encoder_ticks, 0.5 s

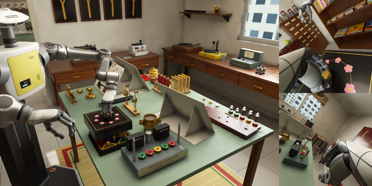R joints 24 97 -42 130 25 -20 67, 575 -347 311, 38 18 -91, 82 38 42, 27, tips 15 29 134, 25 72 136, 6 72 135, -11 73 131. L joints 57 57 -68 119 84 -41 -14, 547 70 155, 1 -13 -99, -15 98 -13, 20, tips 16 -32 134, 25 -68 136, 7 -69 135, -11 -62 131. Torso joints 800. Base. Camera 1044 -920 784, -25 88 -41, 96 27 -2
2320,3148,1574,3531,2328,1821,2807,27,15,29,134,25,72,136,6,72,135,-11,73,131,2702,2696,1271,3401,2999,1582,1892,20,16,-32,134,25,-68,136,7,-69,135,-11,-62,131,800,0,0,2048

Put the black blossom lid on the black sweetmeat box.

2318,3149,1576,3533,2325,1821,2809,27,15,29,134,25,72,136,6,72,135,-11,73,131,2700,2611,1252,3297,2987,1590,1857,5,17,-56,126,23,-53,131,6,-62,133,-11,-62,131,800,0,0,2048
